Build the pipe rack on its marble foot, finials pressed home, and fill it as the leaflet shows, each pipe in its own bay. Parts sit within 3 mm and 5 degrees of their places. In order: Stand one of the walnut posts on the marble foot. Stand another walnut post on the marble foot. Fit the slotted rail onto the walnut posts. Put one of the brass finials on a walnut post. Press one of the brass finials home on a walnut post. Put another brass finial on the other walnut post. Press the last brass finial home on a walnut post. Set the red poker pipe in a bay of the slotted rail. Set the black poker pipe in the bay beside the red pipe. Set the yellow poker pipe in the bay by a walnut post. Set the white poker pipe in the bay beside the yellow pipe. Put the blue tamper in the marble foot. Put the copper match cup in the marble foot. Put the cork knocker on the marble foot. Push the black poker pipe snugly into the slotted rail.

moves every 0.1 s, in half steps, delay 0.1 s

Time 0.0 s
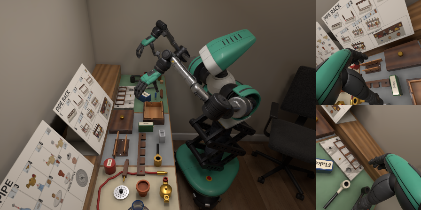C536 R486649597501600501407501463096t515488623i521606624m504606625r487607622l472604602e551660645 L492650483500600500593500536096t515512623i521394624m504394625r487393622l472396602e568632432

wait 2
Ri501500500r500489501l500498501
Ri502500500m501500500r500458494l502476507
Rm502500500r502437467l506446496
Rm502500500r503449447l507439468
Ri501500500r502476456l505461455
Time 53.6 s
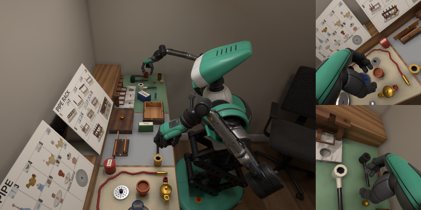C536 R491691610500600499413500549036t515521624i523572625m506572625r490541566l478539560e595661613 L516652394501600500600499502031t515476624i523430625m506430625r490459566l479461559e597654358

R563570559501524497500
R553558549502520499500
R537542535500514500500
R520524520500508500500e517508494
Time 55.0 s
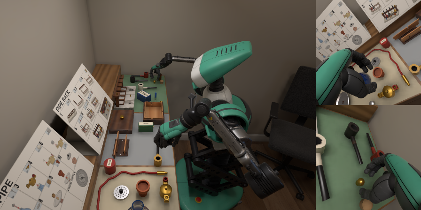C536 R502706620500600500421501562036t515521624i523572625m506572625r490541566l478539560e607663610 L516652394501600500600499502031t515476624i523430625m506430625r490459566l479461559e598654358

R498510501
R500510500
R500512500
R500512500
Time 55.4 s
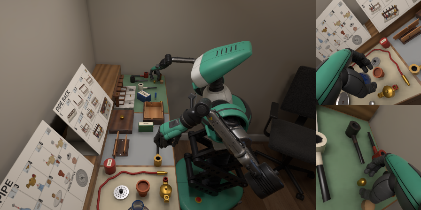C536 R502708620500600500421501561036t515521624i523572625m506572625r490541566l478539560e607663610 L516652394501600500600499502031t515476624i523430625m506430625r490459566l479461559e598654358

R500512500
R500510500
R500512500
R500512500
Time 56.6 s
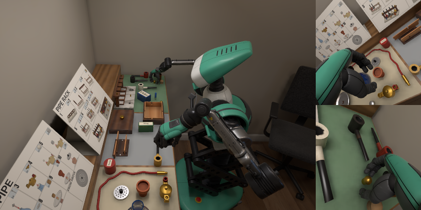C536 R501714620500600499421500561036t514521624i523572625m506572625r490541566l478539560e607662610 L516652394501600500600499502031t515476624i523430625m506430625r490459566l479461559e598654358

hold
hold
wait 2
R500496500
R502494499t501504500i500498500m500497500
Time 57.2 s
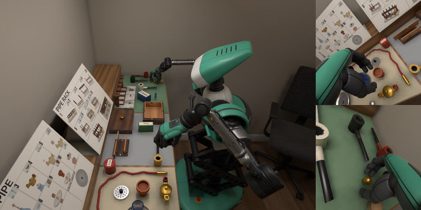C536 R501714620500600499421501561036t515521624i523572625m506572625r490541566l478539560e607662610 L516652394501600500600499502031t515476624i523430625m506430625r490459566l479461559e598654358

Rt500506500i500495500m500495500
Rt500506500m500495500
Rt500505500i500495500m500495500
Rt500504500i500495500m500495500
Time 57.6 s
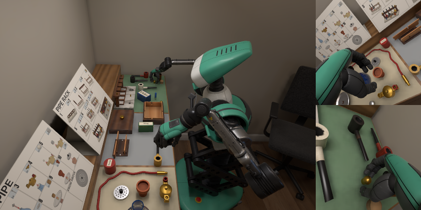C536 R502714620500600499421501562025t515527624i523568625m506567625r490541566l478539560e607662610 L516652394501600500600499502031t515476624i523430625m506430625r490459566l479461559e598654358

Rt500504500i500495500m500495500
Rt500504500i500495500m500495500
Rt500505500i500495500m500495500
Rt500505500i500495500m500495500
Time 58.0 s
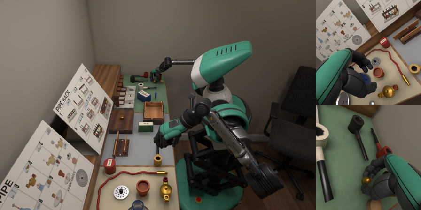C536 R502714620500600499421501562015t515532625i523562625m506561626r490541566l478539560e607662610 L516652394501600500600499502031t515476624i523430625m506430625r490459566l479461559e597654358

Rt500500499i500497500m500499500
Rt500505498i500498499m500498498r500500499
Rt501510496i499496498m500496497r500500497l501500497
Rt501512497m500495498
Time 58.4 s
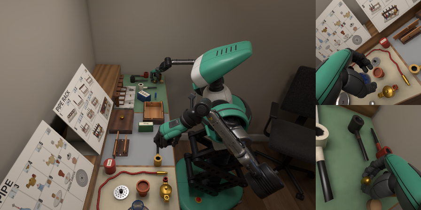C536 R502714620500600499421501562012t515533624i524559625m506559625r490541566l478539560e607662610 L516652394501600500600499502031t515476624i523430625m506430625r490459566l479461559e598654358

Rt501509498m500497499r500500497
Rt501508498r500500497l501501497
Rt501507498m500496498
Rr500500497
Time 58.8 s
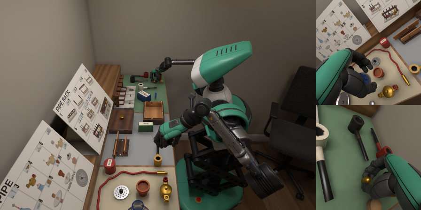C536 R502714620500600499421501562010t515534624i524560625m506559625r490541562l479540555e607662610 L516652394501600500600499502031t515476624i523430625m506430625r490459566l479461559e598654358

Rr500500497l500500498
R500494500
R500486500r500501497l500500498
R496472498
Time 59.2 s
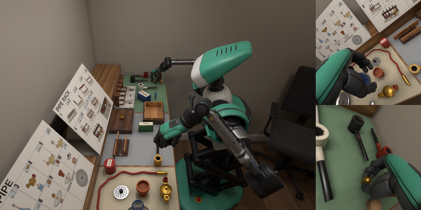C536 R502713620500600499421501562010t515534624i524560625m507559625r490541558l479540553e607662610 L516652394501600500600499502031t515476624i523430625m506430625r490459566l479461559e598654358

R487454494502498499500
R472436487500496500500r499501499l500501499
R455426479500494500500
R441422472500494500500
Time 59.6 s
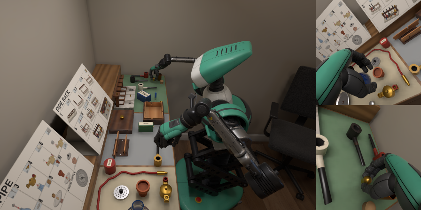C536 R498703619500600500420500560010t515534624i524560625m507559625r490542557l479541552e602661612 L516652394501600500600499502031t515476624i523430625m506430625r490459566l479461559e597654358

R433420467500494500500
R433420467500494500500
R433420467500492500500
R429430465500492500500
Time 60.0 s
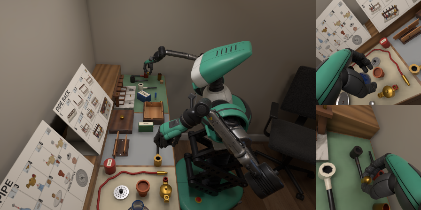C536 R483686612501600500417501556010t515534624i524560625m507559625r490542557l478541551e586658614 L516652394501600500600499502031t515476624i523430625m506430625r490459566l479461559e597654358

R424444464501494502500
R416466459501494502500
R409482456501494502500
R404496455500494500500e408480479
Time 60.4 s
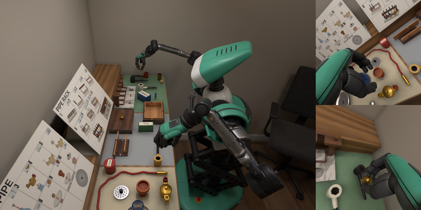C536 R469678605500600500415500553010t515534624i524560625m507559625r490542557l478541551e567655612 L516652394501600500600499502031t515476624i523430625m506430625r490459566l479461559e598654358

R403498454500494500500t500509497i499495498r500501499l500501499e409478471
R403498454501494502500t501511497i499494498m499495498
R407500453501494502500
R421500463501494502500
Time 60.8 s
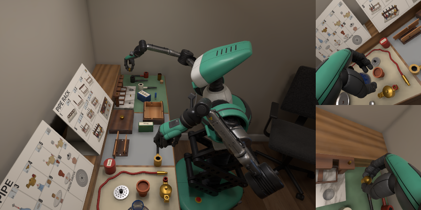C536 R448678594501600500413501549010t515535624i524559625m506559625r490543556l478542551e549651605 L516652394501600500600499502031t515476624i523430625m506430625r490459566l479461559e597654358

R443498475
R470500486499498503500
R490500495
Rt500507498i499496499m500497499
